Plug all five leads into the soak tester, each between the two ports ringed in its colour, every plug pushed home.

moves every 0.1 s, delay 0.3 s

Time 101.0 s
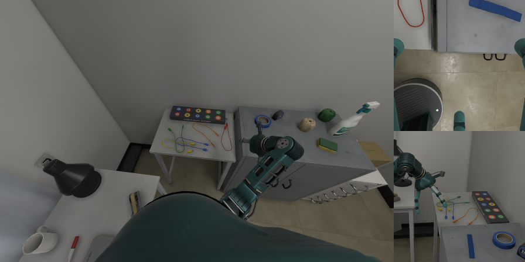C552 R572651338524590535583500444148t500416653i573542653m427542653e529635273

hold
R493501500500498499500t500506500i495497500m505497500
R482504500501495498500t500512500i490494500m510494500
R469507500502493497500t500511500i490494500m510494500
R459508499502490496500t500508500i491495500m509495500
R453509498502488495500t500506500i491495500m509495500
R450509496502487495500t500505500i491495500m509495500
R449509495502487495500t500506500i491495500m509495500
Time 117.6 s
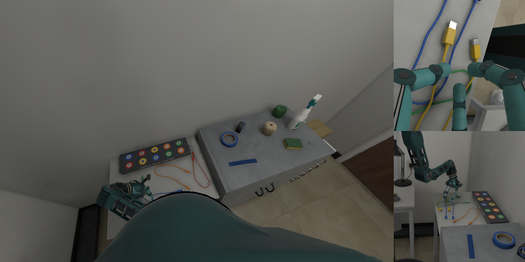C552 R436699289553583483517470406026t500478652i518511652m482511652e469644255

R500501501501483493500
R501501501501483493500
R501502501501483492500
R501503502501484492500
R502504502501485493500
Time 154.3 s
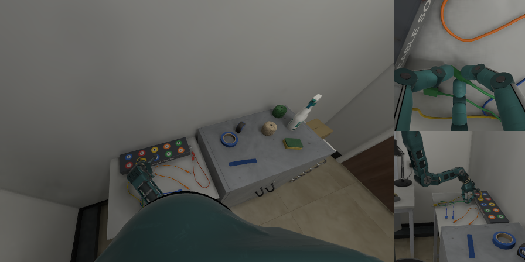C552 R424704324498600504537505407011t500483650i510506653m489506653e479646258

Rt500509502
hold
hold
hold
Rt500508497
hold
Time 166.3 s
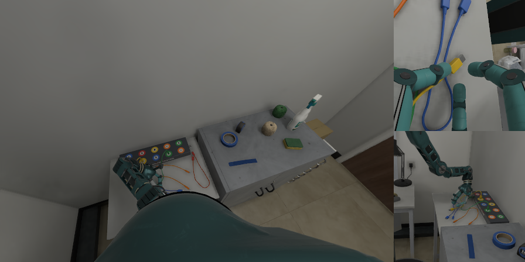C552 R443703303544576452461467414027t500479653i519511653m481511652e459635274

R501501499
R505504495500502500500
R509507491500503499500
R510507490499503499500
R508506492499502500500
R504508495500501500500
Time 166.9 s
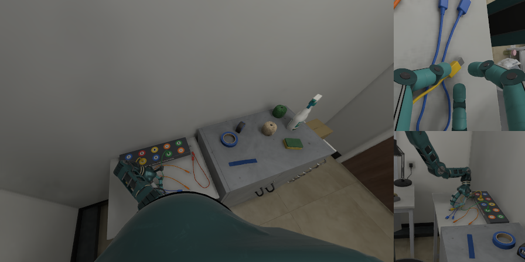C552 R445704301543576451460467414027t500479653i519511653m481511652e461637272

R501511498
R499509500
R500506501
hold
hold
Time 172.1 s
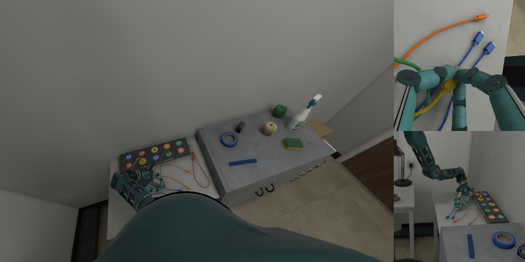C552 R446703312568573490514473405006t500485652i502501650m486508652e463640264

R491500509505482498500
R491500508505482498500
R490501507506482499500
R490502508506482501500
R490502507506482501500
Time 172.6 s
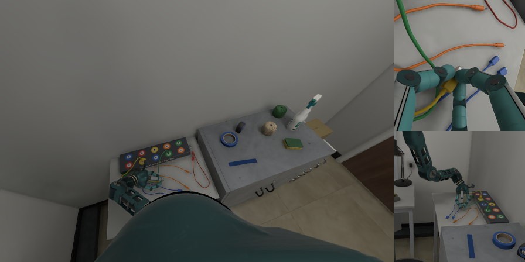C552 R442703318569569521545480413006t500485652i502501650m486508652e466643259

R489501507506482501500
R489501507506482501500
R489502507506482502500
R489502506506481502500
R488502506506481502500
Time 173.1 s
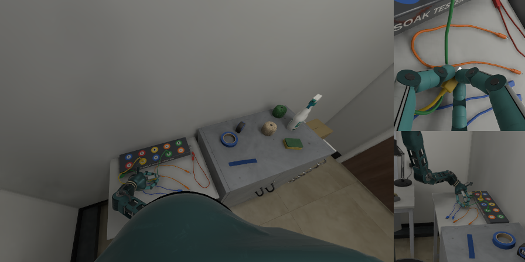C552 R436704323557566550572490431006t500485652i502501650m486508652e473646254

R488503506506482502500
R488503506505483502500
R489504506505483503500
R490506506505484503500
R493508504503487503500
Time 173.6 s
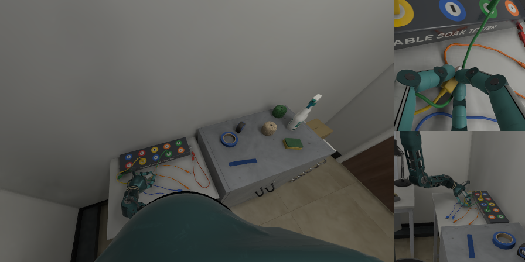C552 R429705327534560572591498459006t500485652i502501650m486508652e481647250

R495508503502490503500
R497505501501494502500
R499503500i491495494m511494494
Rt500510495i489494492m512493493
Rt500512494i488493491m513492492
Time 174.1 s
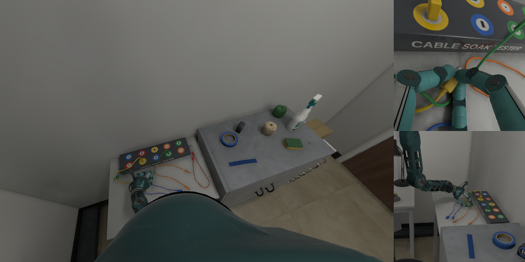C552 R424707330512556582598505483006t500484652i503501651m487508652e485648249

Rm514492492
Rt500508496i494497495m509495494
Rt500500499i507504500m501499499
R500501500t500495501i515509503m495503501
Rt500495501i517510504m494504502
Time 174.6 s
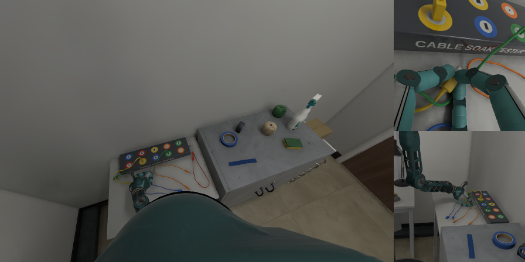C552 R423707330511556582598505483005t500484652i502501650m487507651e485648249

R500500501i512507502m492505502
R501500500500501500500i505503501m491505503
R501499500500503500500m491505503
R500499499500506500500t500501500m491505503
R499496499499509500500i499500500m491505503
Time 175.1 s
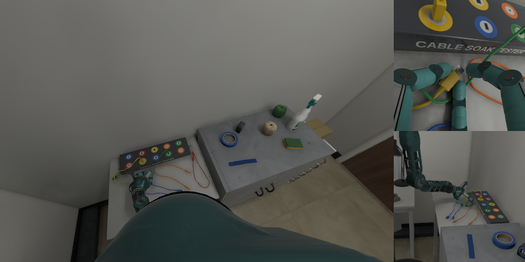C552 R424707330511556582598505483023t500478653i518511652m486508651e485648249

R499493498499512499500m492505502
R498489497499514498500
R497487496499515498500m499500500
R498488496498514498500m504498499
R499491496498512498500m505497499
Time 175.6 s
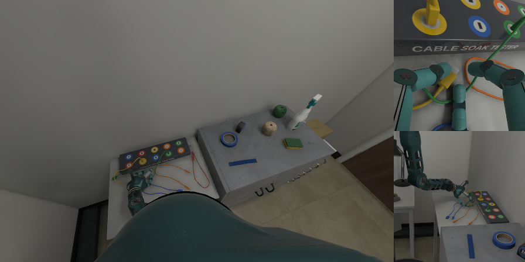C552 R424704329526557578594503467030t500479653i519511653m476514654e480647250

R499495497499507499500
R500498499
hold
hold
R499497500501503503500t500499500i501500500
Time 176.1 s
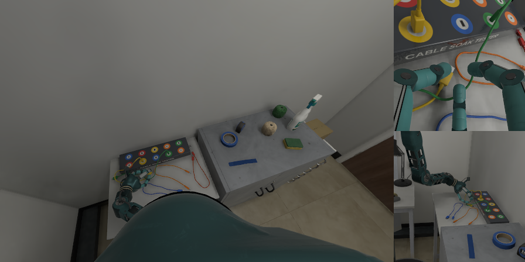C552 R423700327540558571587500451027t500479653i519511653m481511653e473646253

R497494500502507506500
R496491500503510508500
R496490499503512510500
R496489499504513511500
R496490499505514511500
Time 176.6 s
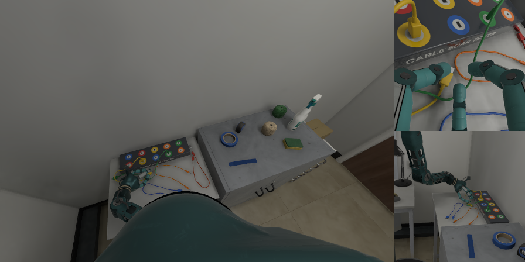C552 R422697327542559569581510442027t500478653i519511653m481511653e471645253

R496490499505514512500
R497491499505513512500
R497492499505513512500
R497493498506514512500
R498493498506514512500
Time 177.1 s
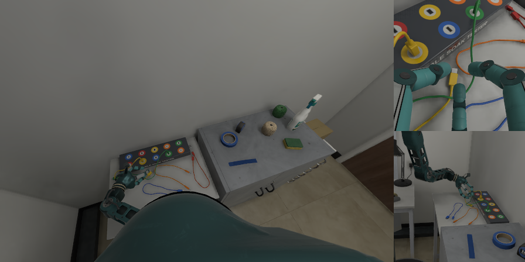C552 R421692327545563563560532426028t500478653i519511653m481511653e465643255

R498494499505513511500
R498494499506513512500
R498495499506513512500
R499495499506513512500
R499495499506513511500
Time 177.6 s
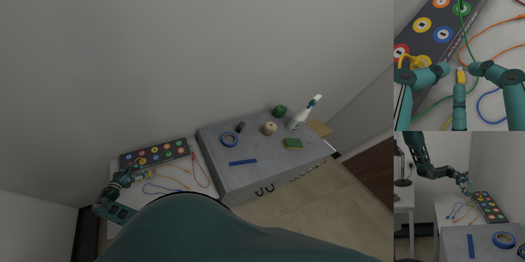C552 R420689326546566559534549419028t500478653i519511653m481511653e459640256

R499495499506513511500
R499496499506514512500
R500497499507514512500
R499496499507513512500
R499496499507513512500
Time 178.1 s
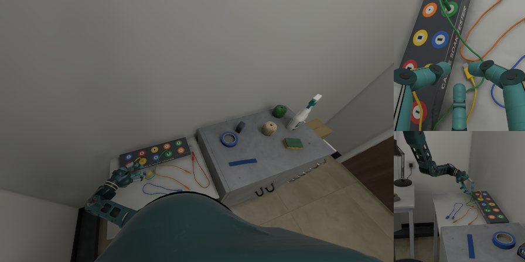C552 R419687325545570556501562422028t500478653i519511653m481511653e452637258

R499496499507513511500
R500497499506512510500
R499496499506511510500
R499497499505509508500
R499498500504507506500
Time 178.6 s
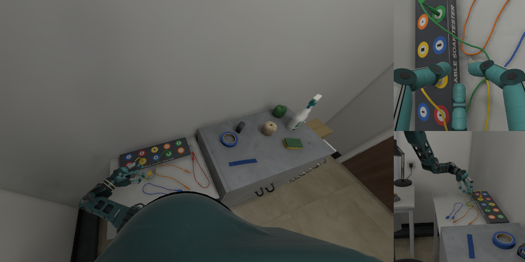C552 R418685324543572555467569436028t500478653i519511653m481511653e447633260

R500499500502504503500
R500499500
hold
hold
R500493500500499500500
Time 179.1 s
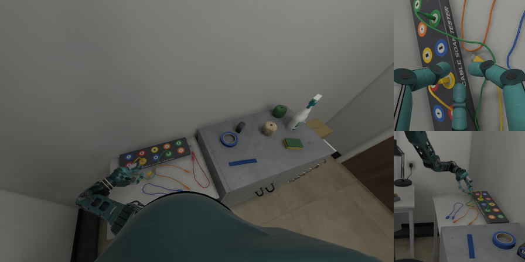C552 R418684324542572555456569443028t500478653i519511653m481511653e444631262

R500486500501498500500
R501481499501498499500
R502480499501497499500
R502480499501497499500
R502484499501498499500
R501491500
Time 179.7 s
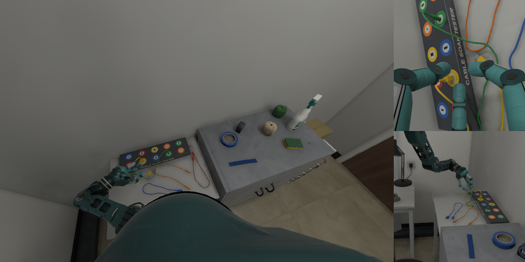C552 R418678324541572557458570442028t500478653i519511653m481511653e448634259

hold
hold
R500500500
hold
R500503500e501505499
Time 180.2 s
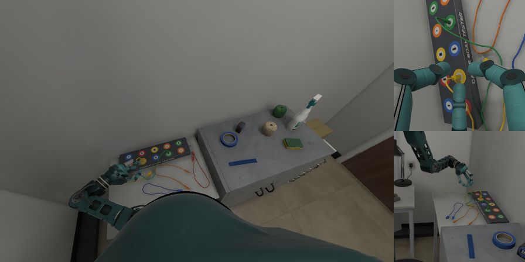C552 R419672324540571558460571442028t500478653i519511653m481511653e450636259

R500510500e501511500
R500518500e501518500
R500523500e501522500
R500528500e500523500
R500528500e500522500
R500524500e500522500
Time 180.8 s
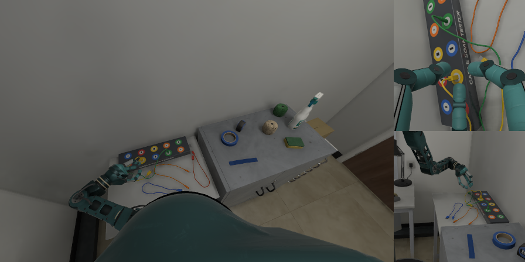C552 R418672324540571558460571442028t500478653i519511653m481511653e450637259

R500522500e501522500
R500522500e501522500
R500521500e501522500
R500521500e501522500
R500521500e501522500
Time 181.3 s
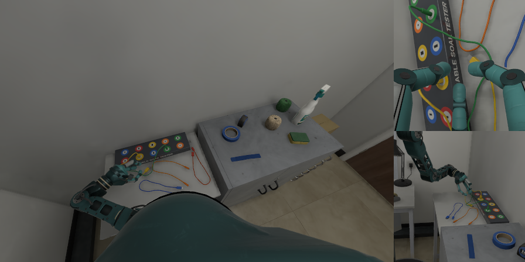C552 R419674324540571559460571442028t500478653i519511653m481511653e450637259

R500519500e501522500
R500513500e502521499
R500506500
hold
hold
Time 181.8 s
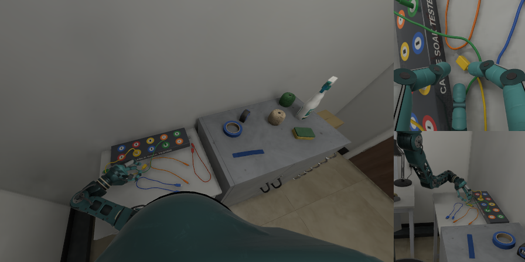C552 R419673324540571558460571442028t500478653i519511653m481511653e450637259

hold
hold
R504504507500499500500
R508507513
R509508513
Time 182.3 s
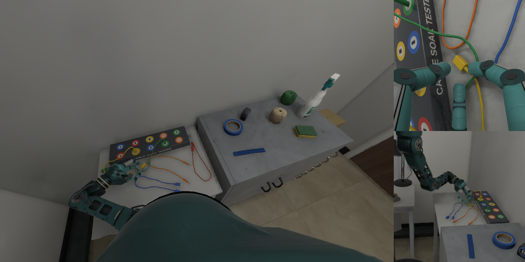C552 R418672324540571559460571442028t500478653i519511653m481511653e450636259

R507507510
R504508505
R501510501
R500509500
R500506500
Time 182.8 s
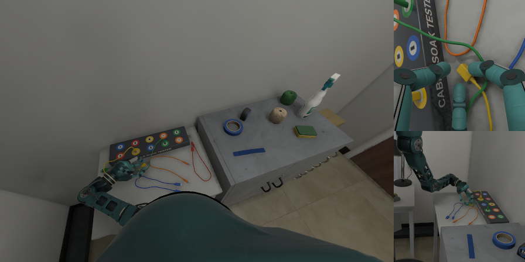C552 R422676329540571559461571441028t500478653i519511653m481511653e452636260

hold
R500503500500499500500
Rm499501500
hold
hold
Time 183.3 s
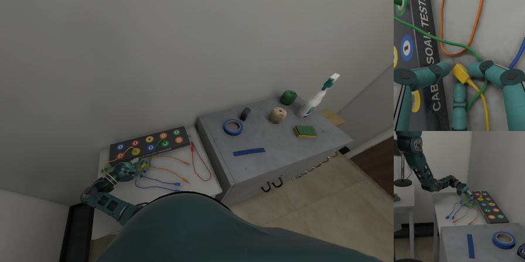C552 R422678330539570559461571442026t500478653i518511652m482510652e452636261

Rm498501500
Rt500504499i499499500m501499500
Rt500506499i496498500m503498500
Rm503498501
Rt500504500i497498500m503498500
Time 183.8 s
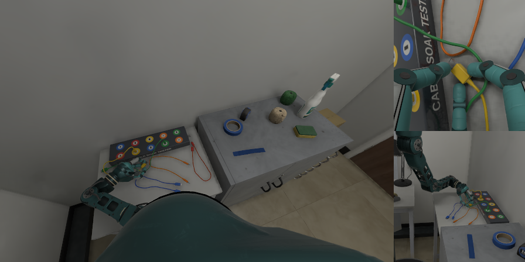C552 R422678329539570560461571441025t500479653i518510652m482511652e452636261

Rt500504500i496498500m503498500
Rt500504500i501500500m499501500
Rt500504500
Rt500504500
Rt500504500
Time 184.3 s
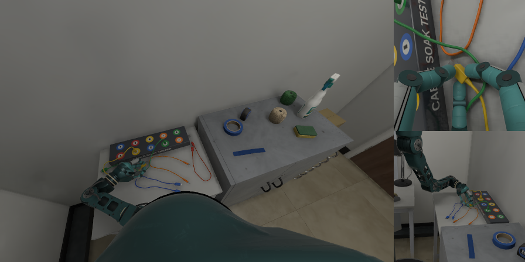C552 R422678329539570560461571441015t500487652i515508653m485509652e452636261

Rt500504501
Rt500504501
Rt500501500
Rt500507496i492495497m508495497
Rt500513492i483490492m516491492
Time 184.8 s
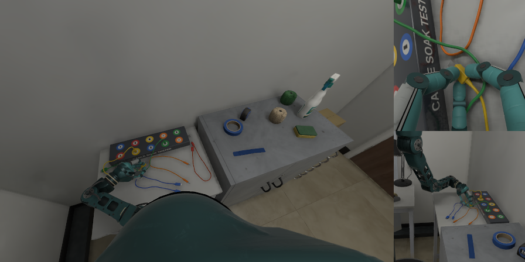C552 R422678329539570560461571441012t500492653i515509652m485509652e452636261

Rt500517489i478488487m521488487
hold
hold
Rt500513492
hold
hold
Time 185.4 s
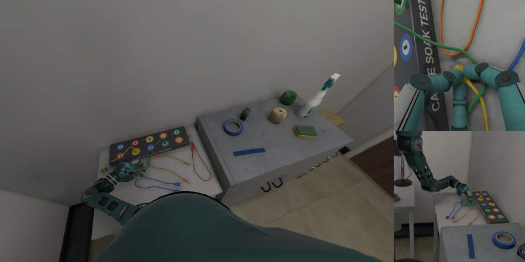C552 R422678329539570560461571442006t500497650i513507652m486508651e452636261

hold
R500499500
R500497500
R500494500
R500491500
R500487500
R500486500
R500491500
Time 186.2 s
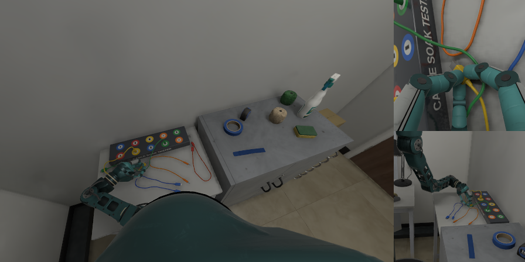C552 R422677329539570559461571441005t500498650i513508652m486508651e453637260

hold
hold
hold
R507490500500502500500
R514479501499504501500
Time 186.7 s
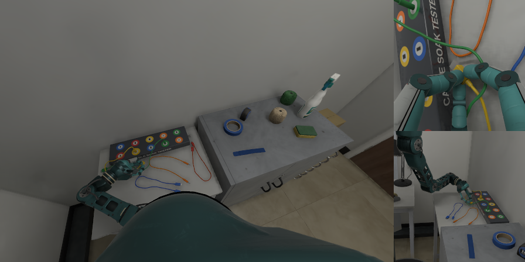C552 R422672329539570559461571441005t500498650i513508652m486508651e453637260

R521471505497506502500
R524466511494508504500
R520469517491509506500
R514476521489509509500
R509483522488509510500
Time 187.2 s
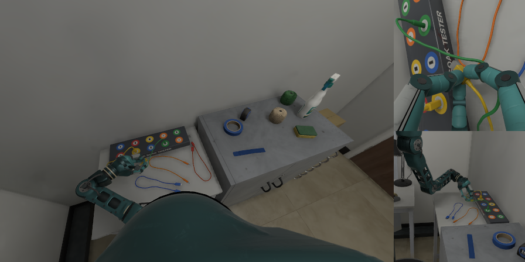C552 R430661331541575553454567441005t500498649i513508652m486508651e457638262

R505487522488508511500
R502491521489508512500
R499493521489508513500
R496495522490507513500
R495496522490507513500
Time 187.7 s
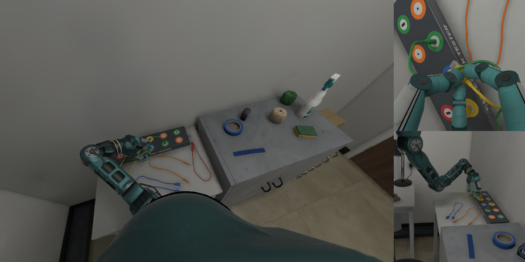C552 R434652342531591529434542438005t500498649i513508652m486508651e453631276

R494497522489507513500
R494497522489507514500
R496498520490507514500
R498499518491506514500
R498501517491506515500
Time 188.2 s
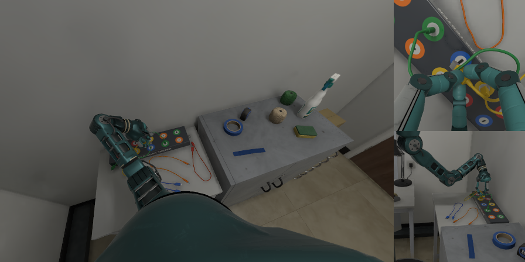C552 R431651353510599507419512443005t500498649i513508652m486508651e451619293

R498504516491506515500
R499506515492506515500
R500507515492506516500
R501507514492506516500
R502508512493506516500
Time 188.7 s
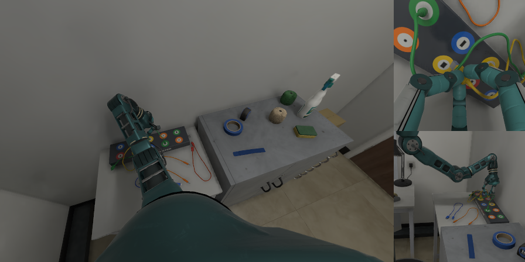C552 R429652362483598490414480454005t500498649i513508652m486508651e457611305

R502509510493506516500
R502510509493506516500
R503509508494506516500
R503508507495505515500
R503508505496504512500
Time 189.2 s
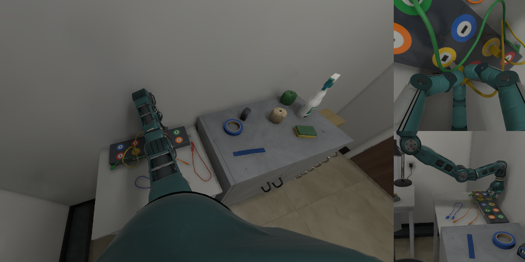C552 R429657368450584480421446469005t500498649i513508652m486508651e466607312

R502506503497503509500
R501504501
R500501500500501501500
hold
R500500500500500500500
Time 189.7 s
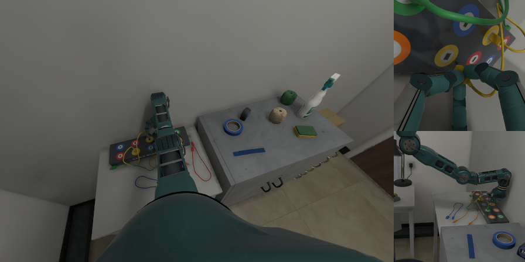C552 R430660370436574479430433477005t500498649i513508652m486508651e472607314

hold
hold
R500503499499499500500
R500507499499498499500
R500508499500498499500
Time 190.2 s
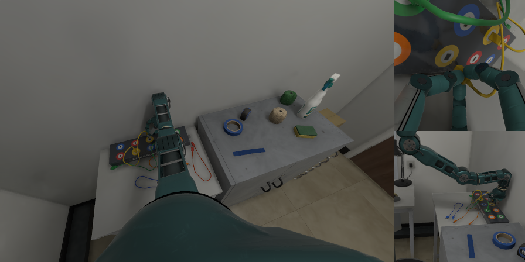C552 R430660370436574479430432477005t500498649i513508652m486508651e473607314

R500507500
R500505500
R500503500
R500503500
R500504500
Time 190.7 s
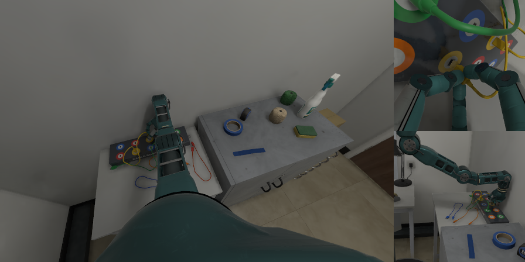C552 R430663370437574477430433476005t500498649i513508652m486508651e472605315

R500504499
R500505499
R499507499
R499508499
R499508498
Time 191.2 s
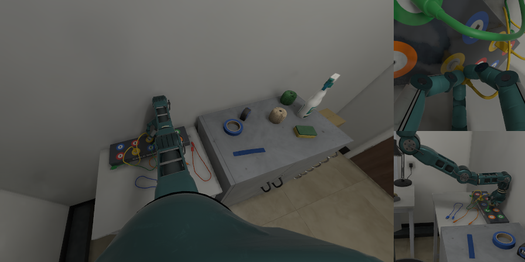C552 R429665370437574478430433476005t500499649i513508652m487508651e472605315

R499510498
R498511497
R498512497
R498512497
hold
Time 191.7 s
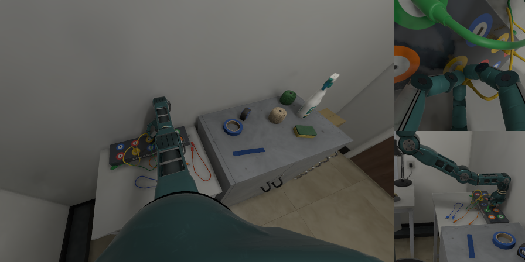C552 R429666370436574478430433475004t500499649i513508652m487508651e472605316

hold
R499506498t500505497i489494494m511494494
R499504499t500501500i499500500m501500500
R500502500t500499500i501500500m499500500
R500500500t500498500i501501500m499501500
R500499500t500497500i501501500m499501500
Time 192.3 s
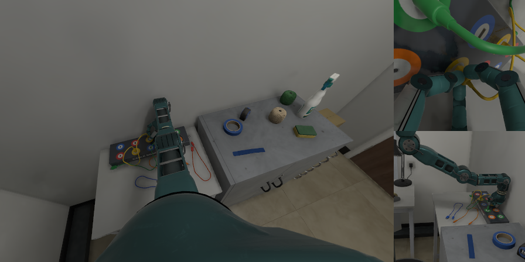C552 R429667370436574478430433476005t500499649i513508652m486508651e472605316

R500498500t500497500i502501499m498501499
R503493501t500486502i506504500m493504500
R507487503t500485502
R513479505t500488502i503502500m495503501
R517472507t500494502i499500501m495503502
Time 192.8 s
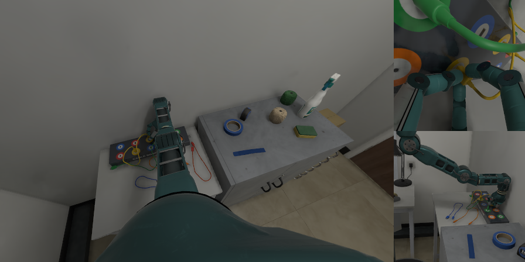C552 R430666370437574477430433476015t500492650i517510652m482510651e472605315

R518474503503496502500t500497501
R515479497507492503500i498499500m495503501
R511482491509488502500t500499500m498501500
R507480489510486501500m502499500
R502479491510485499500m504498500
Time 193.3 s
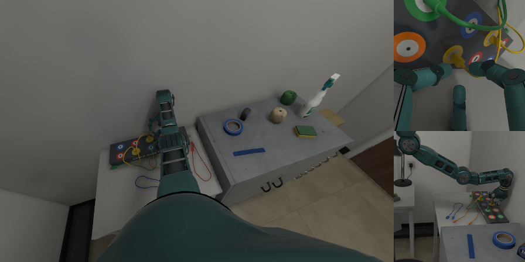C552 R437655371437574478432433471030t500479652i520511653m477513653e477609314

R498480492509485498500m505497500
R494487490507484497500
R492495487506483496500
R491503482506483496500
R491508478505483496500
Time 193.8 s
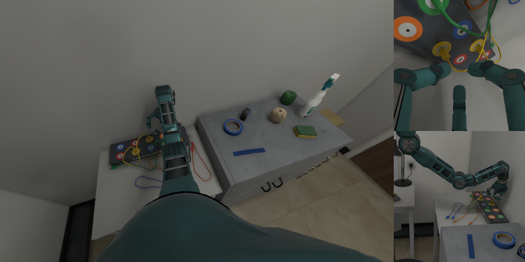C552 R439644365445580475444443440027t500479652i519511652m480511653e476614310

R491512476505483496500
R491514475505483496500
R492515474504483496500
R493515474504483496500
R494515474505483496500
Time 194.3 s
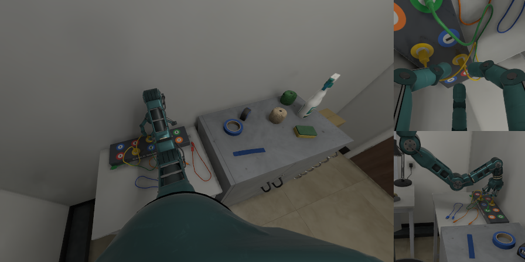C552 R435648355459586469461453421026t500479652i519511652m481511653e471621303

R495515475505483495500
R496514476504483495500
R496513476504483496500
R496511478505483496500
R496510480505483495500
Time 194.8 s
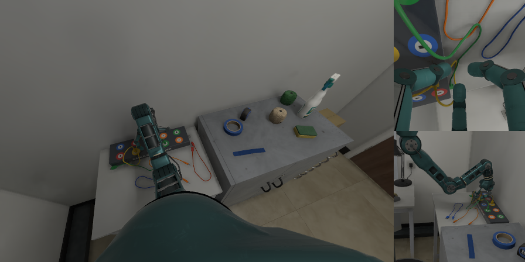C552 R432657340480592466487463408026t500479652i519511652m481511653e468629292

R496510481504483495500
R495510483504484496500
R495511486505484496500
R495513488505485496500
R496516491503489497500
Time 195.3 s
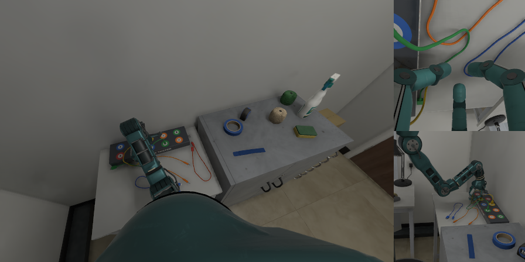C552 R430662330496595470512471405026t500479652i519511652m481511653e467635282

R497517494502493498500
R499512498
hold
R500500500500500500500
hold
